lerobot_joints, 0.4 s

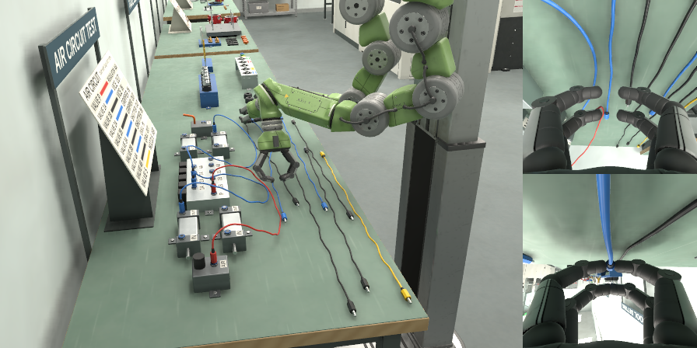R joints 36 -24 38 81 -22 -64 -21, 386 -580 34, 21 -79 -58, 97 25 0, 7, tips 19 -11 130, 18 13 131, -18 5 131, -18 -4 131. L joints -39 -21 73 47 42 -148 95, 393 35 48, 0 37 -93, -100 -1 0, 20, tips 18 18 131, 18 -18 131, -18 -18 131, -18 18 131. Torso joints 761. Base. Camera 613 1318 709, -12 -89 -44, -99 15 -4
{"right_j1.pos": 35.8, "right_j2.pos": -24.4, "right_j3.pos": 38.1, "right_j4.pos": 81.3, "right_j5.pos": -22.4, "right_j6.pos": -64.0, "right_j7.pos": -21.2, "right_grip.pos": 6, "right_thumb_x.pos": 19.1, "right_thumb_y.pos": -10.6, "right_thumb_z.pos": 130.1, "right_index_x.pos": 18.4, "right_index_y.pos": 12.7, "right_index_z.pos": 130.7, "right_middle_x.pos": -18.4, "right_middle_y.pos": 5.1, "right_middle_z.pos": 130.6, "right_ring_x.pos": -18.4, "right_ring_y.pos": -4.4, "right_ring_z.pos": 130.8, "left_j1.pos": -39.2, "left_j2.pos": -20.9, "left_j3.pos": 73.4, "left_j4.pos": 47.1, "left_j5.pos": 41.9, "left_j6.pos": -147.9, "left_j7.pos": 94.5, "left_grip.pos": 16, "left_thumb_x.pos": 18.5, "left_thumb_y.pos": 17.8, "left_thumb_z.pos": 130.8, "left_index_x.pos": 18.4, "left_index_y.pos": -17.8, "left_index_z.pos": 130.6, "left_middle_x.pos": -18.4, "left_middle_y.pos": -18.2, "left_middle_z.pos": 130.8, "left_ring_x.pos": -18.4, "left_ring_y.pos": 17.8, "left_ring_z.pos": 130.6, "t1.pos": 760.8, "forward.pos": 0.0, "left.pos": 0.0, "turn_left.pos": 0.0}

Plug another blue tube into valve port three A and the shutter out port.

{"right_j1.pos": 37.0, "right_j2.pos": -23.5, "right_j3.pos": 38.1, "right_j4.pos": 80.6, "right_j5.pos": -21.8, "right_j6.pos": -63.4, "right_j7.pos": -22.8, "right_grip.pos": 0, "right_thumb_x.pos": 18.7, "right_thumb_y.pos": 6.9, "right_thumb_z.pos": 117.7, "right_index_x.pos": 18.4, "right_index_y.pos": -15.0, "right_index_z.pos": 110.2, "right_middle_x.pos": -18.4, "right_middle_y.pos": -21.9, "right_middle_z.pos": 107.6, "right_ring_x.pos": -18.4, "right_ring_y.pos": 22.9, "right_ring_z.pos": 106.8, "left_j1.pos": -39.2, "left_j2.pos": -20.8, "left_j3.pos": 73.4, "left_j4.pos": 47.1, "left_j5.pos": 41.9, "left_j6.pos": -147.8, "left_j7.pos": 94.5, "left_grip.pos": 15, "left_thumb_x.pos": 17.7, "left_thumb_y.pos": 17.3, "left_thumb_z.pos": 130.8, "left_index_x.pos": 18.4, "left_index_y.pos": -18.3, "left_index_z.pos": 130.8, "left_middle_x.pos": -18.4, "left_middle_y.pos": -17.4, "left_middle_z.pos": 130.5, "left_ring_x.pos": -18.4, "left_ring_y.pos": 17.7, "left_ring_z.pos": 130.5, "t1.pos": 760.8, "forward.pos": 0.1, "left.pos": 0.0, "turn_left.pos": 0.0}
